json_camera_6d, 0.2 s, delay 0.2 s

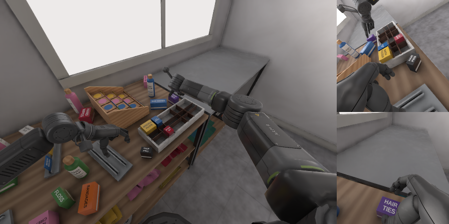R 38 -124 821, -36 38 85, 72 -46 51, 56, tips 15 11 124, 24 82 125, 6 83 125, -10 40 66, -21 39 59. L -214 147 529, 8 78 62, -64 52 -57, 77, tips 15 -1 124, 24 -93 125, 7 -92 125, -10 -41 66, -21 -39 60. Base. Head -15 40. Camera 559, 2 -72 -69
{"right": {"position": [0.038, -0.124, 0.821], "rotation": [-0.590, -0.801, 0.104, 0.721, -0.464, 0.514], "gripper": 0.056, "thumb": [0.015, 0.011, 0.124], "index": [0.024, 0.082, 0.125], "middle": [0.006, 0.083, 0.125], "ring": [-0.010, 0.040, 0.066], "little": [-0.021, 0.039, 0.059]}, "left": {"position": [-0.214, 0.147, 0.529], "rotation": [0.765, 0.351, -0.539, -0.639, 0.519, -0.568], "gripper": 0.077, "thumb": [0.015, -0.001, 0.124], "index": [0.024, -0.093, 0.125], "middle": [0.007, -0.092, 0.125], "ring": [-0.010, -0.041, 0.066], "little": [-0.021, -0.039, 0.060]}, "base": [0.000, 0.000, 0.000], "head": [-0.270, 0.699]}

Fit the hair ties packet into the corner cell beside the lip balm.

{"right": {"position": [0.039, -0.116, 0.829], "rotation": [-0.590, -0.802, 0.098, 0.721, -0.468, 0.510], "gripper": 0.056, "thumb": [0.015, 0.011, 0.124], "index": [0.024, 0.083, 0.125], "middle": [0.006, 0.082, 0.125], "ring": [-0.010, 0.040, 0.066], "little": [-0.021, 0.039, 0.060]}, "left": {"position": [-0.214, 0.147, 0.529], "rotation": [0.765, 0.352, -0.539, -0.639, 0.519, -0.568], "gripper": 0.077, "thumb": [0.015, -0.001, 0.124], "index": [0.024, -0.093, 0.125], "middle": [0.007, -0.093, 0.125], "ring": [-0.010, -0.041, 0.065], "little": [-0.021, -0.039, 0.060]}, "base": [0.000, 0.000, 0.000], "head": [-0.269, 0.699]}
